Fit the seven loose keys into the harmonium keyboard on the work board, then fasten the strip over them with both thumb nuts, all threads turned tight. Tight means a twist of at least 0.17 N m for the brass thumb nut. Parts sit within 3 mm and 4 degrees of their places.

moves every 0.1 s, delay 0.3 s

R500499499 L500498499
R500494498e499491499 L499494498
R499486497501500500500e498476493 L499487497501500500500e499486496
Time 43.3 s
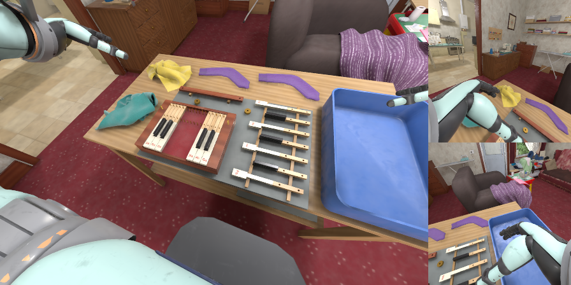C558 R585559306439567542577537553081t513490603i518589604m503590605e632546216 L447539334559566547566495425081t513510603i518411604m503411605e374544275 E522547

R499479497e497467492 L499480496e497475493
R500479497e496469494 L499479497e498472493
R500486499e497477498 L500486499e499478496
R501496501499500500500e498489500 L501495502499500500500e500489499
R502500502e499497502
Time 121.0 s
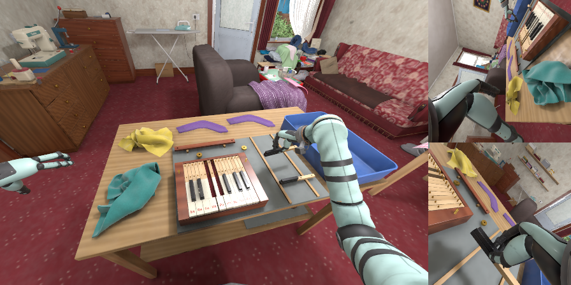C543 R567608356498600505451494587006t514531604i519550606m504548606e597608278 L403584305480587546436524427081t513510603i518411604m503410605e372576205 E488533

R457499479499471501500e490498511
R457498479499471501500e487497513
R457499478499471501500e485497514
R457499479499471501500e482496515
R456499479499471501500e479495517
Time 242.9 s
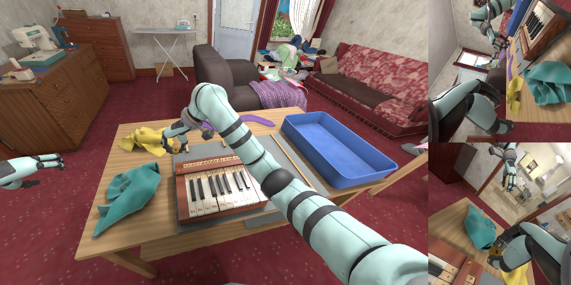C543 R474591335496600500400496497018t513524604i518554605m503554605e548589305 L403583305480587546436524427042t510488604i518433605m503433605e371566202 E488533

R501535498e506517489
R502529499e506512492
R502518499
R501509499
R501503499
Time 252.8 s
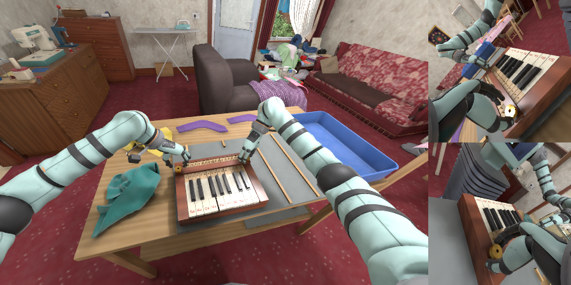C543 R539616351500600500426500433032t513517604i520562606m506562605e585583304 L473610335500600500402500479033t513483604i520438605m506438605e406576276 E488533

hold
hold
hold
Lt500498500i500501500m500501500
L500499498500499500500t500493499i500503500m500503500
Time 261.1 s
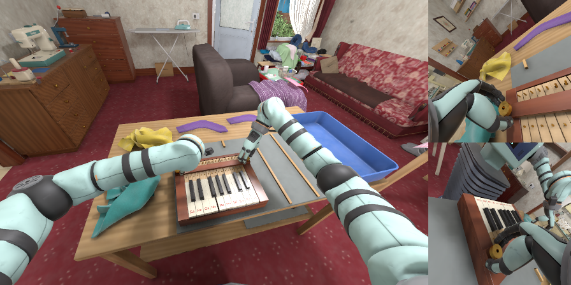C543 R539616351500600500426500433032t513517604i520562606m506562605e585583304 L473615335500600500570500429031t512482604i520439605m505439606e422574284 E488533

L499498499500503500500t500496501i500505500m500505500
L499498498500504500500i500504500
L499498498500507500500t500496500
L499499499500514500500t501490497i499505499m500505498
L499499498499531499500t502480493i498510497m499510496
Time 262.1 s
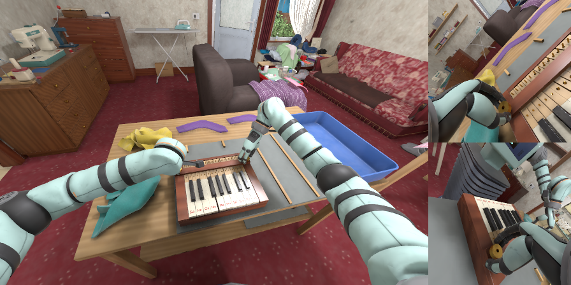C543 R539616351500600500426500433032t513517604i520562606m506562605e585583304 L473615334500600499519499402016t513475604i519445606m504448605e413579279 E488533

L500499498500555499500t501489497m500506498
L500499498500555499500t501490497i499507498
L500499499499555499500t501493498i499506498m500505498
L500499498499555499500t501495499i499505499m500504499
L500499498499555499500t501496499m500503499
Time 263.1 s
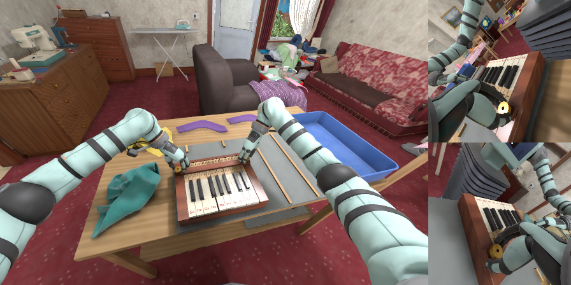C543 R539616350500600500426500433032t513517604i520562606m506562605e585583304 L473615335500600500405500533017t512476604i520446605m505448605e414575281 E488533

L499498498501531501500t502482495
L499498497501511502500t501485496
Lt500489497i499507498m500504498
L498499498500500501500t500495499i499504499m501501500
Lt500496499
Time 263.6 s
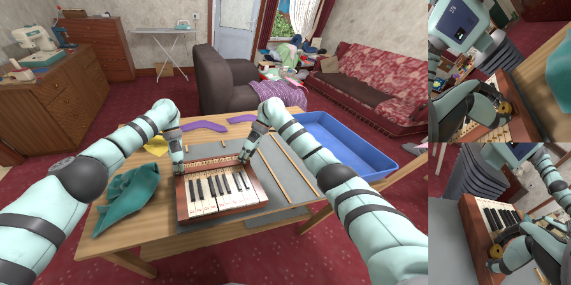C543 R539616350500600500426500433032t513517604i520562606m506562605e584583304 L473615335501600500457501591016t513476604i520446606m505449605e440566290 E488533

hold
Lt500497499i500503499m500502499
Lt500499500i500501500m500501500
L498499498500499500500t500501500i500499500m500499500
L498499498500497500500i500499500
L498499498500493500500t500502500i500498500m500498500
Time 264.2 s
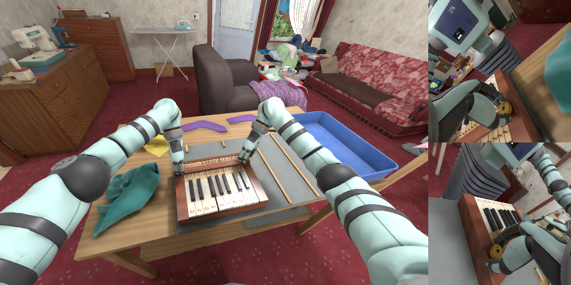C543 R539616351500600500426500433032t513517604i520562606m506562605e584583304 L473615335500600500458500591018t512477604i520446606m506448606e441565290 E488533

L498499498501485500500t500503500i500498500m500497500
L498498498501475500500t500505500i500494500m500493500
L499498498500462500500m500492499
L499499498500452499500t501502500m500495499
L499499498500448499500
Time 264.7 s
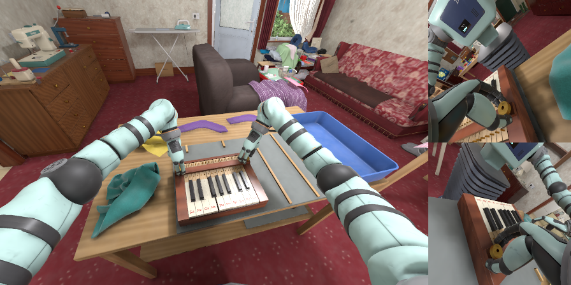C543 R539616350500600500426500433032t513517604i520562606m506562605e584583304 L473615335499600500443499582024t512480605i520443606m506444606e437567289 E488533

L499498498500447499500i500500499
L499498499501447499500m500501500
L499498499501447499500
L499498498501447499500
L500498498501447499500e483499488
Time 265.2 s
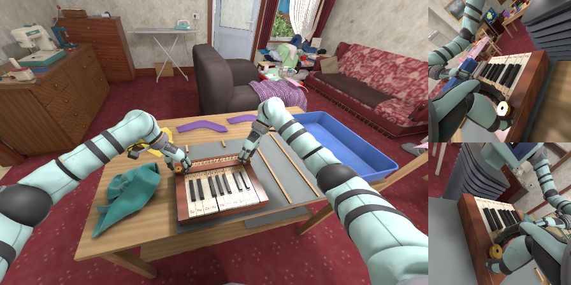C543 R539616351500600500426500433032t513517604i520562606m506562605e585583304 L473615335498600500400498504032t513483604i520439605m506438605e413575280 E488533

L500498498501447499500
L500498498501447499500
L500498499501447499500
L501497499501447500500
L501497499500447501500
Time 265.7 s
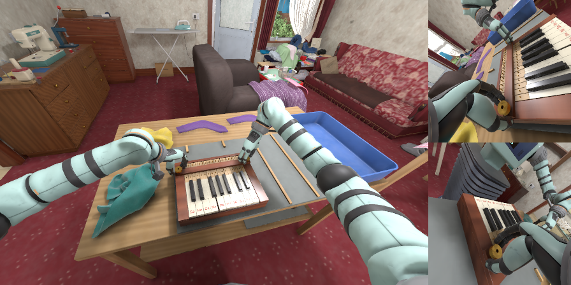C543 R539616351500600500426500433032t513517604i520562606m506562605e585583304 L473615335499600499443499418031t513483605i520439605m506439605e400575272 E488533

L500498499500447501500
L500498499501447501500
L501497498501451502500
L501497498501470502500
L500497499
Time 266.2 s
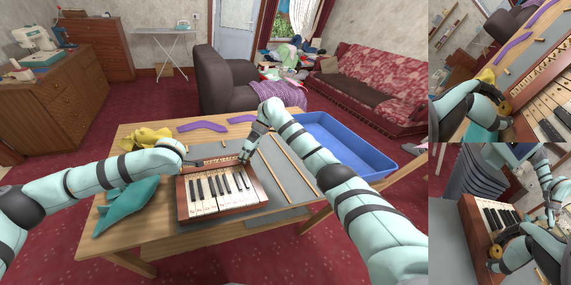C543 R539616351500600500426500433032t513517604i520562606m506562605e584583304 L473615335501600499540498408031t513483605i520439605m506439605e412576280 E488533

L499498499500498501500
hold
L499498498
Lt500497500i500502500m500502500
L500498499500501500500t500495500i500504500m500504500
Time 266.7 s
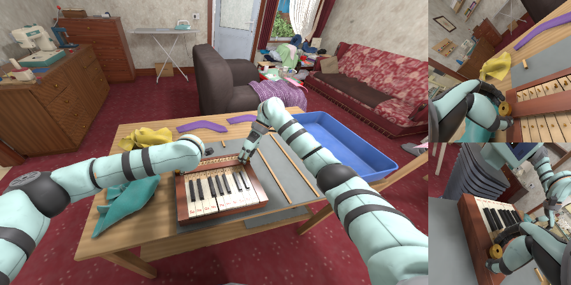C543 R539616351500600500426500433032t513517604i520562606m506562605e585583304 L473615335500600500570500429031t513483605i520439605m506439605e422572285 E488533

Lt500495500i500504500m500504500
L499498498500502500500t500495500i500504500m500504500
L499498498500504500500t500501500i500504500m500504500
L499498499500508500500t500500499i500502500m500501500
L499499499500514499500t500491498i499502500m500503499
L499499498499530499500t502478493i498508497m499507496
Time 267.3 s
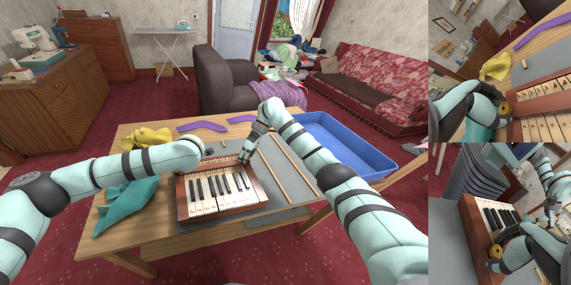C543 R539616351500600500426500433032t513517604i520562606m506562605e584583304 L473615335500600500569500428023t513478605i520443605m506443605e422572285 E488533

L499499499500546500500t503469487i498513495m499513494
L499499499501554500500i498514495
L499499499500556499500i498515495m500512495
L499499500500555499500
L500499500500555499500t502474489
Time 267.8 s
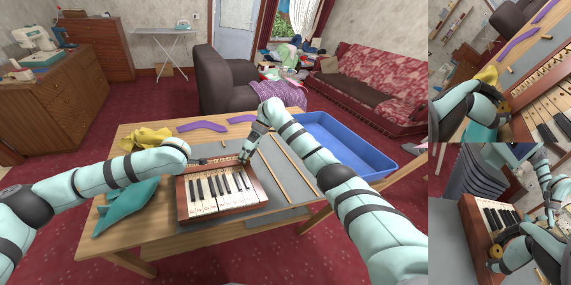C543 R539616351500600500426500433032t513517604i520562606m506562605e584583304 L473615335500600499530499404016t514475604i519445605m505447604e412577279 E488533

L501499499500555499500t501476490i499515495m499511496
L501499499500555499500t501478492i499513496m499510497
L501499499500555499500t501480493m499509497
L501499499499555499500t501482494i498511497m500508497
L501499499499555499500t501484494i499509497m500507497
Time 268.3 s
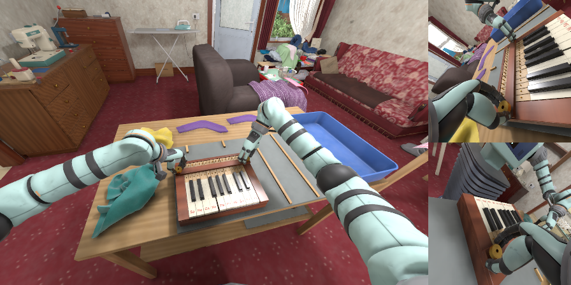C543 R539616351500600500426500433032t513517604i520562606m506562605e585584304 L473615335498600499432499427015t513474604i519445605m505447604e400576272 E488533

L501499498500555499500t501486496i499508498m500506498
L501499498500555499500t501487496m500505498
L501499498500555500500
L500499497500555501500
L500499497500551501500
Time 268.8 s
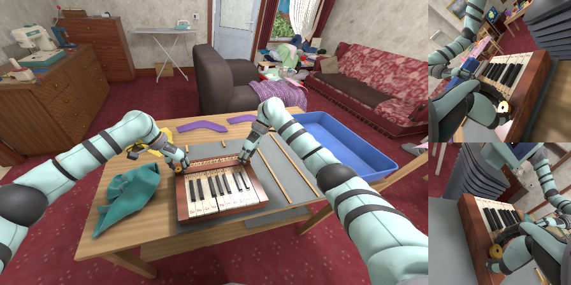C543 R539616351500600500426500433032t513517604i520562606m506562605e585583304 L473615335500600500403500522016t512475604i520445605m505447604e413574281 E488533

L500499497500532501500t502484495
hold
hold
hold
Lt500487496i499506498
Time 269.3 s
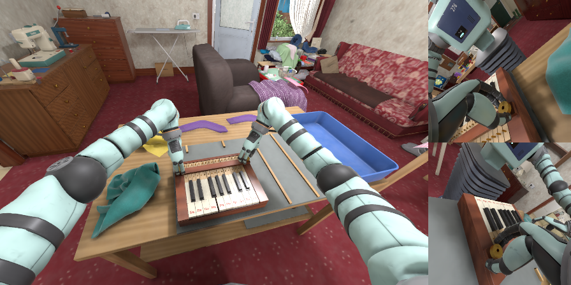C543 R539616350500600500426500433032t513517604i520562606m506562605e584583304 L473615335502600500457501590016t513475604i520445605m505447604e440566290 E488533

L499498496500499501500t500496499i500502500m500501500
L499498496500497501500t500501500i500499500m500499500
L499499497500493501500t500501500i500498500m500498500
L499499497500485500500t500501500i500498500m500498500
L498499498501475500500t500501500i500497500m500497500
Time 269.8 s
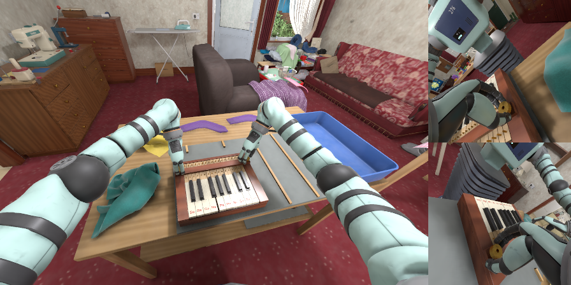C543 R539616350500600500426500433032t513517604i520562606m506562605e584583304 L473615335501600500457501590017t513476604i520445605m505447604e441565290 E488533

L498499498500462500500t501504500i500496500m500495500
L498498498500452500500t501505500
L498498498500448500500m500496501
L499498499500446499500t500502500i500499500
L499499499501446499500
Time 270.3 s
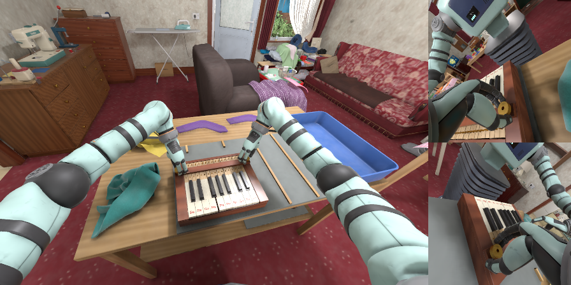C543 R539616350500600500426500433032t513517604i520562606m506562605e584583304 L473615335500600500426500567024t512479604i520442605m505443604e428570287 E488533

L499499499501447499500t500499500m501499500
L499498499501447499500
L500498498500447499500
L500498498501447499500
L500497499501447499500
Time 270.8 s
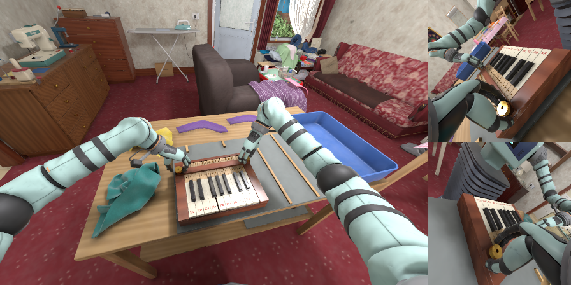C543 R539616351500600500426500433032t513517604i520562606m506562605e585583304 L473615335498600500403498474031t513483604i520439605m505439605e404575275 E488533

L500497499501448499500
L501498498501447500500
L500498499501447501500
L500498499500447501500
L501498499500447501500
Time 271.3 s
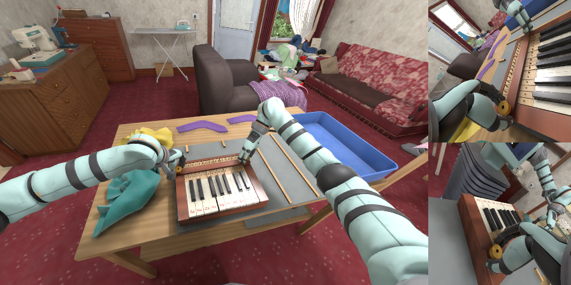C543 R539616351500600500426500433032t513517604i520562606m506562605e585583304 L473615335500600499470499405030t513482604i520439605m506439605e402573274 E488533

L501497499501451502500
L500497499501469502500
hold
hold
L499498498
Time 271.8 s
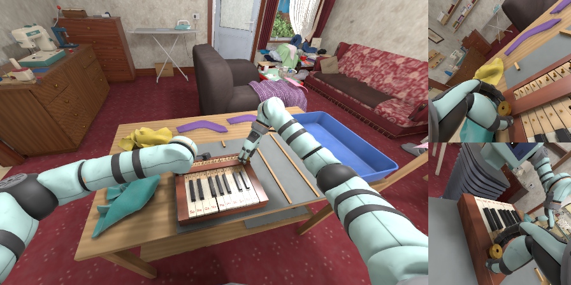C543 R539616351500600500426500433032t513517604i520562606m506562605e584583304 L473615335501600500563499422030t513482604i520439605m506439605e419571284 E488533

hold
hold
L500499498t500495500i500504500m500505500
L500499497500501500500
L500498497500502500500t500495500i500504500m500505500
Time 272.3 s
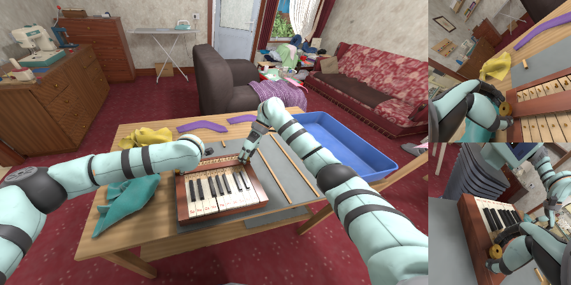C543 R539616351500600500426500433032t513517604i520562606m506562605e585583304 L473615335500600500570500429030t513482604i520439605m506439605e422569286 E488533

L499498498500504500500t500496500i500504500m500504500
L499498499500508500500t500496499i500502500m500502500
L499498499500514500500t501489497i499505499m499505498
L499499499500530499500t501483495i499507498m499507497
L499499499500546499500t501482493i499509497m499508496
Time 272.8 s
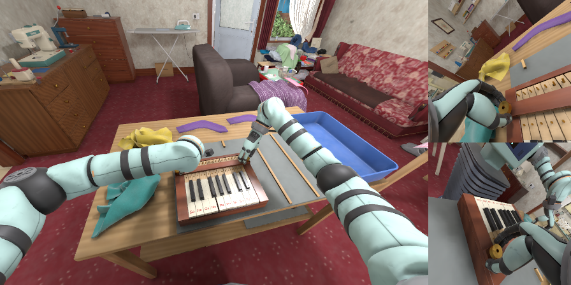C543 R539616351500600500426500433032t513517604i520562606m506562605e584583304 L473615334500600500567500426021t513477605i520443605m506444605e421570285 E488533

L499499499500554500500t501480493i499510497m500508497
L499499500500555500500t501479491i499511496m500509496
L500499500500555499500t502477490i498513496m500510496
L501499499500556499500t502476489
L501499499500555499500t502477490i498513496
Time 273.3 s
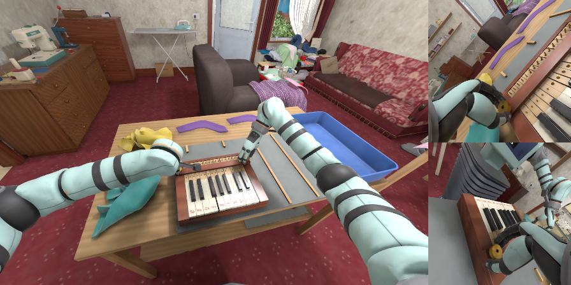C543 R539616351500600500426500433032t513517604i520562606m506562605e585583304 L473615334499600499509499400016t514474604i520444605m505446604e408575278 E488533

L501499500500555498500t502478491
L501499499500555499500
L501499499500555499500t502480492i499512496m500508496
L502499499500555500500t501482493i499511497m500508497
L502498498500555500500t501483494i499510497m500507497
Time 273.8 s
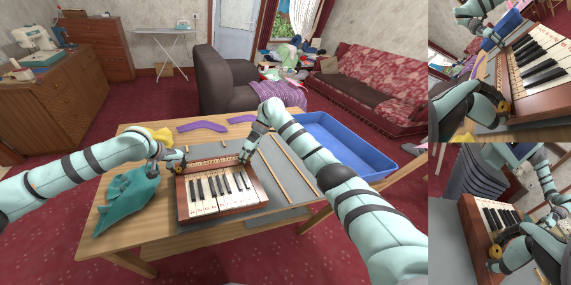C543 R539616351500600500426500433032t513517604i520562606m506562605e585584304 L473615335499600499418499443015t513473603i519444605m505447604e401574273 E488533

L501498497500555500500
L501499497500555500500t502483494i499509497
L501498496500556501500t502483494m501506497
L500498496501552501500
L499498497501532502500t503481493m500506498
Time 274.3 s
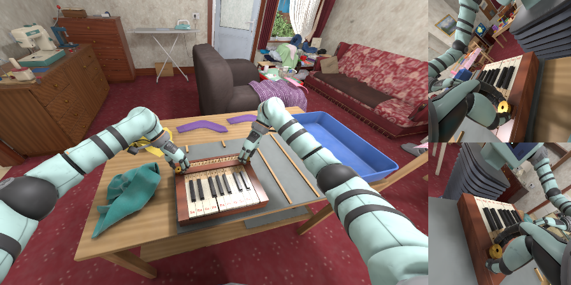C543 R539616350500600500426500433032t513517604i520562606m506562605e585583304 L473615335501600500409501542016t512474604i520445605m504447604e418572283 E488533

Lt503479492i499509497
L498498496t503476491i498512497m499509497
hold
hold
L498498496t502483494i499508497m500506498
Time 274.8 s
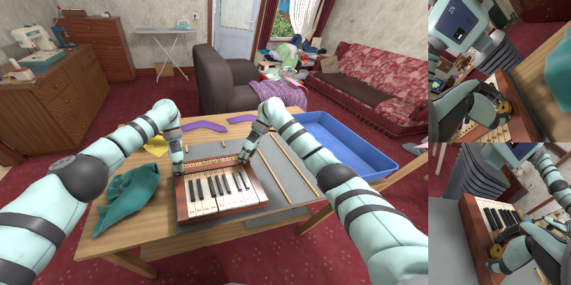C543 R539616350500600500426500433032t513517604i520562606m506562605e584583304 L473615335501600500457501591016t512475604i520445604m505447604e440565290 E488533

L498498496500499501500t501494498i500503499m500502499
L498498496500497501500t500501500i500499500m500499500
L498498496501494501500i500498500m500498500
L498498497501485501500t500501500i500497500m500497500
L498498498500475500500i500497500m500497500
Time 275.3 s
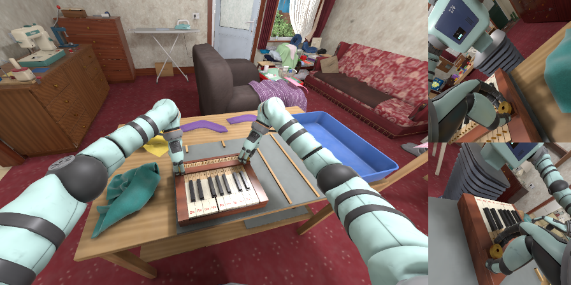C543 R539616350500600500426500433032t513517604i520562606m506562605e585583304 L474615335501600500457501590017t512477604i520446605m505448604e440565290 E488533

L498499498500462500500t501503499i500495500m500495500
L498499499500452501500t502504500m500495501
L498499499500448500500m501496501
L498499499500447499500t501502501m501497501
L498499499500446499500
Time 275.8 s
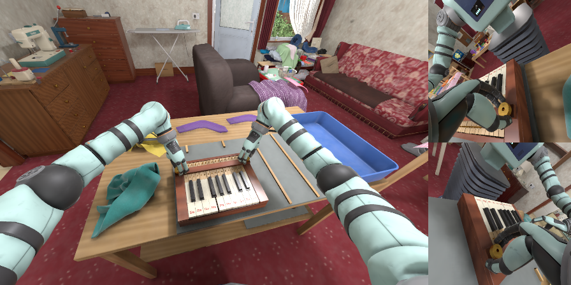C543 R539616350500600500426500433032t513517604i520562606m506562605e584583304 L473615335499600500420499560026t511480604i520441605m505443604e427569287 E488533

L499499499501446500500
L499499499501447500500t500499500
L499499498501447499500
L500498498501447499500
L500498498501447499500
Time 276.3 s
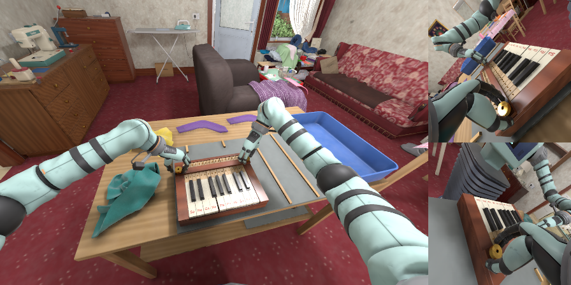C543 R539616351500600500426500433032t513517604i520562606m506562605e585584304 L473615335498600500407498464031t513483605i520439605m506439605e404574276 E488533

L500498499501447500500
L500497499501447500500
L500497499501446501500
L500498499501446501500
L501497499501447501500e540490523
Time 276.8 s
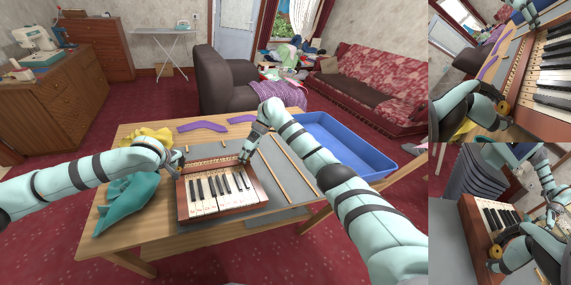C543 R539616351500600500426500433032t513517604i520562606m506562605e585583304 L473615335500600499480499402031t513482605i520439605m506439605e402572275 E488533

L501497499501451502500
L500496499501469502500
hold
L499497499501498501500
hold
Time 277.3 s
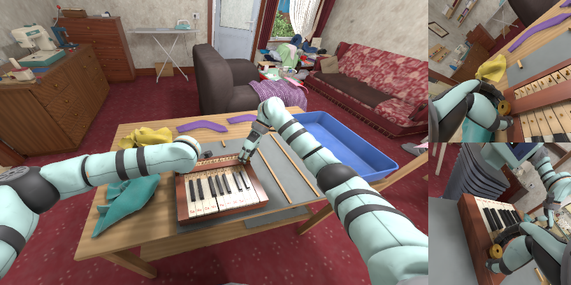C543 R539616351500600500426500433032t513517604i520562606m506562605e584583304 L473615334501600499567499426031t513482605i520439605m506439605e419568285 E488533

hold
L499499500t500497500i500501501m500503500
L499499500500501500500t500495500i500504501m500505500
L499498499500502500500t500495500i500504500m500505500
L499498499500504500500t500495500i500506500m500505500
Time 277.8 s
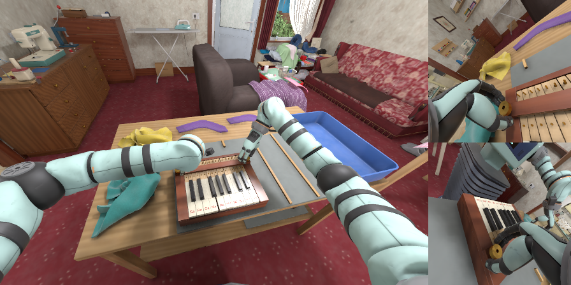C543 R539616351500600500426500433032t513517604i520562606m506562605e585583304 L473615334500600500570500429031t513482605i520439605m506439605e422566286 E488533

L499498499500508500500t500497499i500503499m500502499
L499498499500514500500t501487496i499506498m500505497
L499499498500531499500t502478492i499510497m499509496
L498499498500547499500t502472488i498513496m499512495
L498499499500553500500t502472488i498514496m499512495
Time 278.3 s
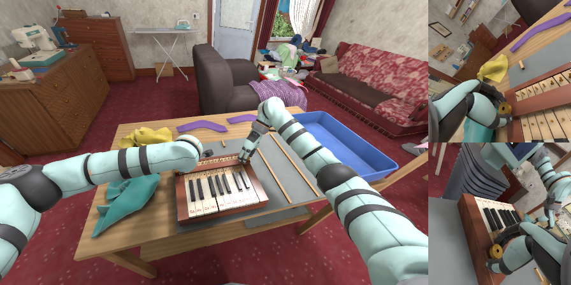C543 R539616351500600500426500433032t513517604i520562606m506562605e585583304 L473615335499600500563500422020t513478605i520445605m505445605e420568286 E488533

L498499499500555500500t501472488i498515495m500514495
L498499499500555499500t500473489m500513495
L499499500500555499500t500476490i498514495m500512495
L499499500500555499500t499480492i498511496m499510496
L499499500500555498500t499483494i499509497m500508497
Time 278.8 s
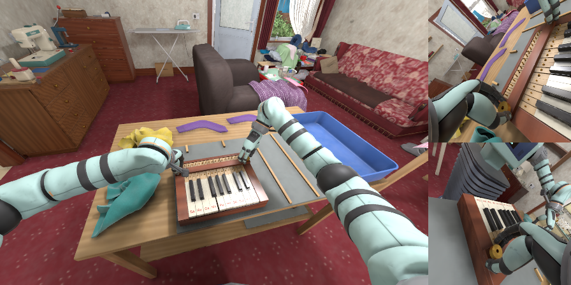C543 R539616351500600500426500433032t513517604i520562606m506562605e585583304 L473615335499600499477498403016t515474604i520446605m505446605e405573276 E488533

L499500500500555499500t498486496i499507498m500507498
L500499500500555499500t498488496
L500499499499555499500t498488496i499507498m500506498
L500499498499555499500t498489496
L500499498500555500500t498488496
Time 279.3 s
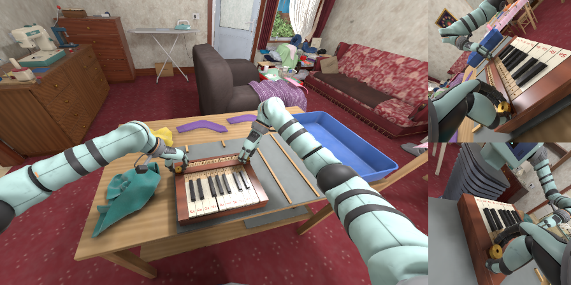C543 R539616351500600500426500433032t513517604i520562606m506562605e585583304 L473615335499600500404499470017t514475604i520445605m505446605e402572275 E488533

L500499498500555500500t500484495i499509498m500509497
L500498497500556500500t501480493i499510497m500511496
L500498497500552501500t502479492m499511495
L500498498500532501500m499510496
L500498497500511501500t502480493i498507497m499509496
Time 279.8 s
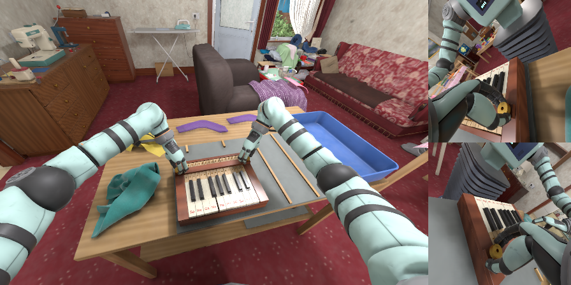C543 R539616350500600500426500433032t513517604i520562606m506562605e585583304 L473615335501600500426501568017t512475604i520447605m505446605e424569286 E488533

Lt501482494
Li498507498m500508497
Ri500499500m500501500 Lt500487496i499505499m500506498
Rm500499500 Lt500495499i500502500m500502500
R499497498500501500500 L501498497500499500500t500501500i501500500m500499500
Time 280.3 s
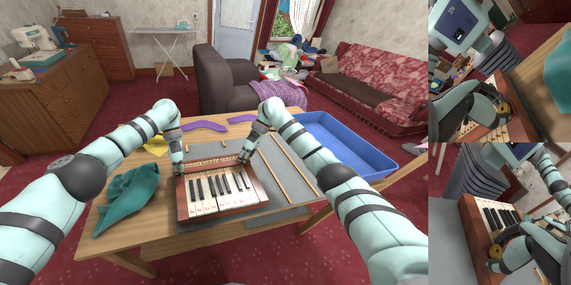C543 R539616350500600500426500433032t513517604i520562606m506562605e585583304 L473615335500600500458500591016t513476604i520447604m505446605e440565290 E488533

R498497498500502500500 L501498498500497500500t500501500i500499500
R499498498500503500500 L500498498500493500500t500501500i500498500m500498500
L499499498501485500500t500501500i500498500m500497500
L499499498501475500500t500504500i500495500m500495500
L499498498500463500500t500504500i500495500
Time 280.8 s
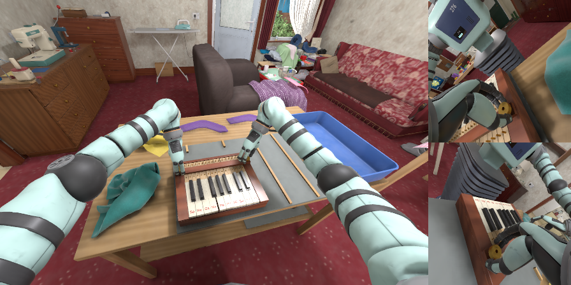C543 R538615350500600500424500435032t513517604i520561606m506561605e585583304 L474615335500600500455500589020t513478604i520445605m505445605e440565290 E488533

R499498499 L498499498500452499500m500497500
L498499499500448499500e450512480
L498499499500447499500i500499500
L499499499501447499500
L499499499501447499500
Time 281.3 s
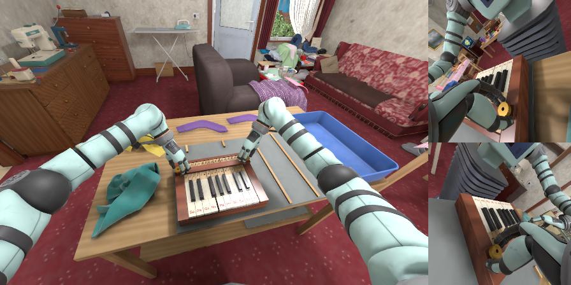C543 R539615350500600500424500435032t513517604i520561606m506561605e585584303 L473615335499600500410499543030t513482604i520440605m505440605e421570285 E488533

L499498499500447499500
L499498498501447499500
L499498498501448499500e493496496
L500498499501448499500
L500498499501447500500
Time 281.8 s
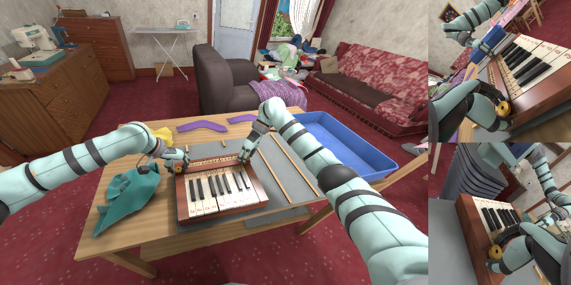C543 R539615350500600500424500435032t513517604i520561606m506561605e585584304 L473615335498600499416498446031t513483604i520439605m505439605e401570275 E488533

L500498499501446500500
L500498499500447500500
L500498499500447501500
L500498499500447502500
L500497499500451502500
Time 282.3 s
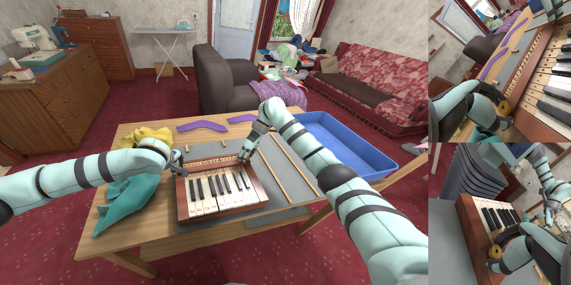C543 R539615350500600500424500435032t513517604i520561606m506561605e585584304 L473615334501600499500499400031t513483604i520439605m505439605e404569277 E488533

L500497499501469502500
hold
hold
hold
hold
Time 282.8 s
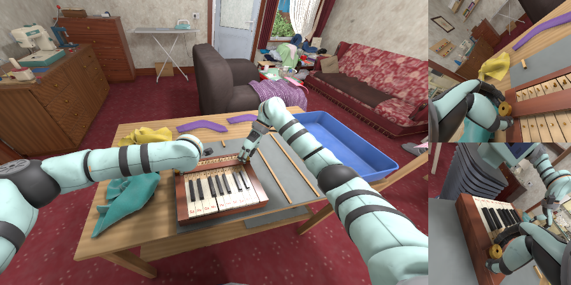C543 R538615350500600500424500435032t513517604i520561606m506561605e585584304 L473615334501600500570500429031t513483604i520439605m505439605e420565286 E488533

hold
R499498498t500504500i500494500m500496500 Lt500495500i500505500m500504500
R498498498500501500500 L500498498500501500500
R498498498500502500500t500504500i500494499m500496500 L500498498500502500500t500495500i500505500m500504500
R499498498500504500500t500504500m500496500 L499499498500504500500t500496500i500504500m500504500
